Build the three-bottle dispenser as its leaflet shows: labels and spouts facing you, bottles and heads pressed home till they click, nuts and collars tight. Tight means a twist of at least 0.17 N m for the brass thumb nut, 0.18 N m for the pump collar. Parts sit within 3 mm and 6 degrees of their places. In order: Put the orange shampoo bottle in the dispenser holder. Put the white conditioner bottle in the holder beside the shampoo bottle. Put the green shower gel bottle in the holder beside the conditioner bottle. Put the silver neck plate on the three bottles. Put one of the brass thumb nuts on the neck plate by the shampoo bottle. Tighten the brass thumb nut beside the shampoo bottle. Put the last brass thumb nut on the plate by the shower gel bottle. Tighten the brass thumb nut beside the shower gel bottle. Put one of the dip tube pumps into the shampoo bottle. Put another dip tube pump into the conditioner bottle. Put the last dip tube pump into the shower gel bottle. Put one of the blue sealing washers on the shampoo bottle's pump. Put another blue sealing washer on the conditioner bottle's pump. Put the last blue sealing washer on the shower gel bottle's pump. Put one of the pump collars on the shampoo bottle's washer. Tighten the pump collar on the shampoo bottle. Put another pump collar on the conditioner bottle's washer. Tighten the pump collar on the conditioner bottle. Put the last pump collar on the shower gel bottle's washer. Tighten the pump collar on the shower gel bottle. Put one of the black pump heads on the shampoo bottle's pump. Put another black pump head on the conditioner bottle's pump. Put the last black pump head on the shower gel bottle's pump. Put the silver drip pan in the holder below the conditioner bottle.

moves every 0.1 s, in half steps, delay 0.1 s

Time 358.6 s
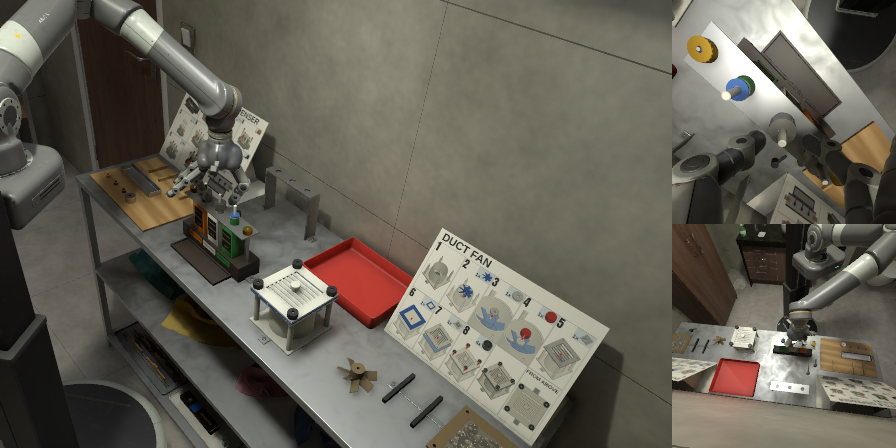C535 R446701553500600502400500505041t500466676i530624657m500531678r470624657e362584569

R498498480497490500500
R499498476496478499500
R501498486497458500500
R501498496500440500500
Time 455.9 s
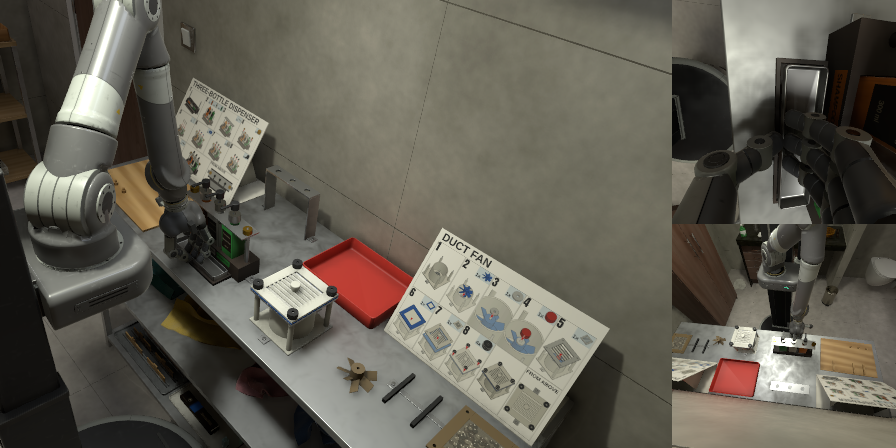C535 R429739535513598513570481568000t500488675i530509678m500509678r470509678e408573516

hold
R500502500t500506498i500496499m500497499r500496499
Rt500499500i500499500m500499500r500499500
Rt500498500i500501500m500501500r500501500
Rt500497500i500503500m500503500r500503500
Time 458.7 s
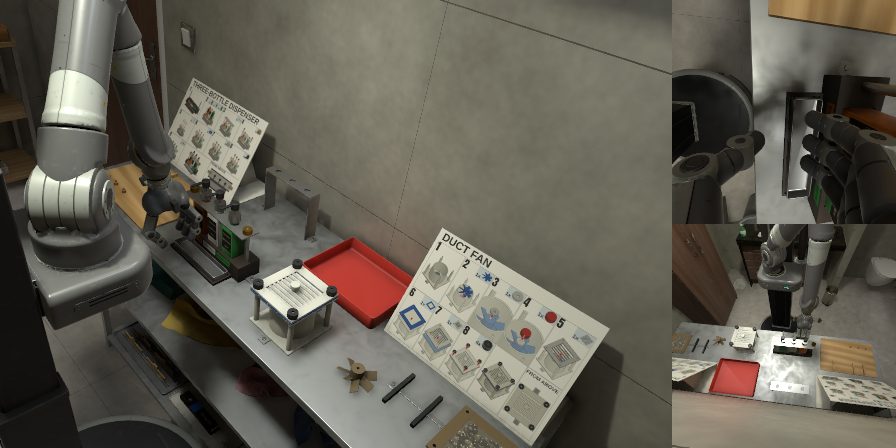C535 R412725542511599511571485569057t500458676i530539678m500539678r470539678e390563504

R412462542495500503500
R420466539496500505500
R438474530496500505500
R458482520
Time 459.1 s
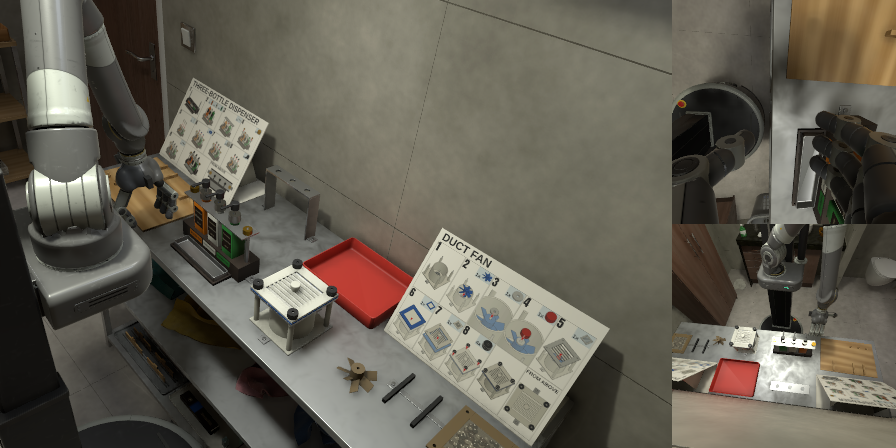C535 R394717550508599507572489569069t500453676i530545678m500545678r470545678e379561499

R478492511
hold
hold
hold
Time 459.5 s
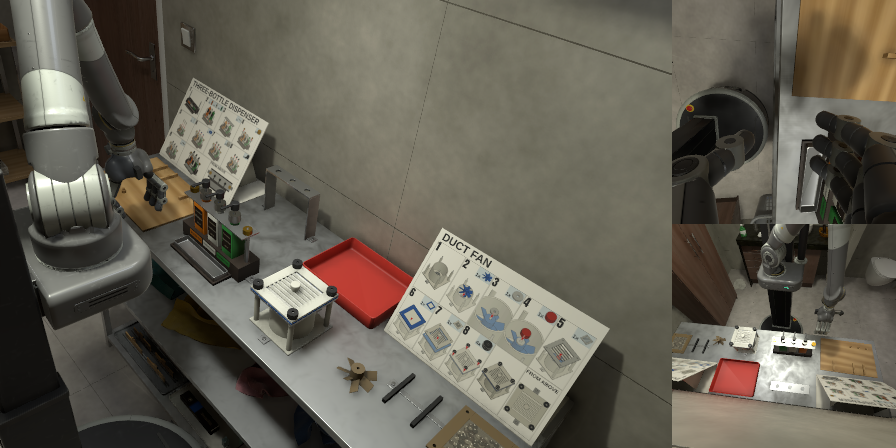C535 R390716552507600507572490569069t500452676i530545678m500545678r470545678e378561499

hold
hold
hold
hold
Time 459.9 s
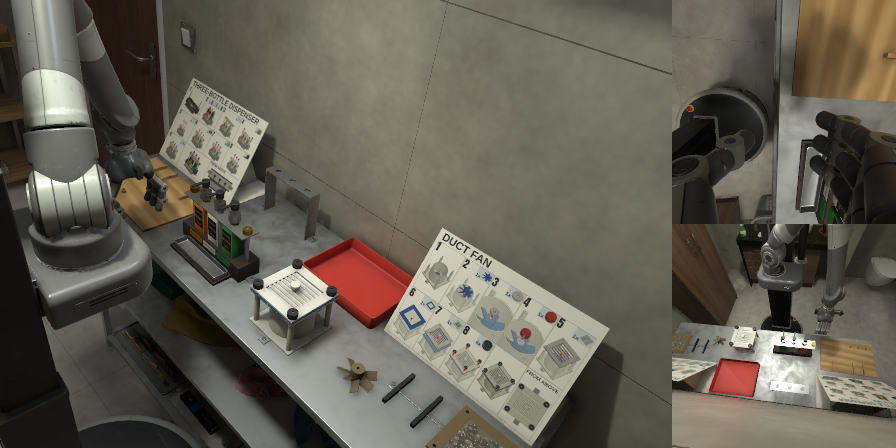C535 R390716552507600507572490569069t500452676i530545678m500545678r470545678e378561499

hold
hold
hold
hold
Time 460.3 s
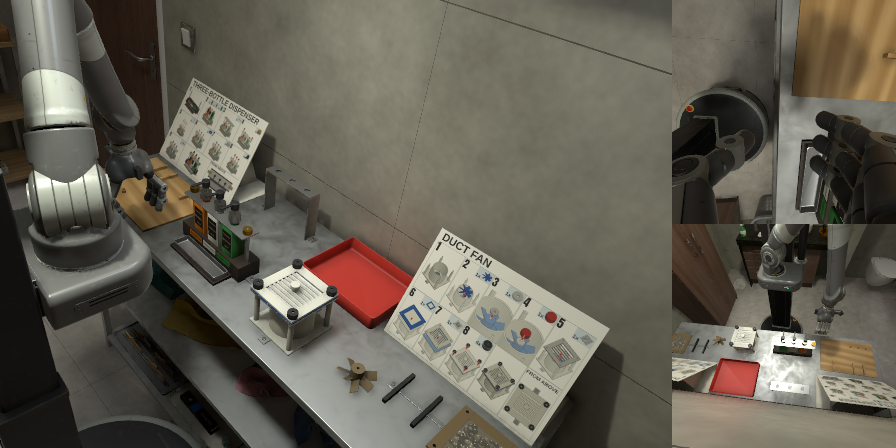C535 R390716552507600507572490569069t500452676i530545678m500545678r470545678e378561499

done
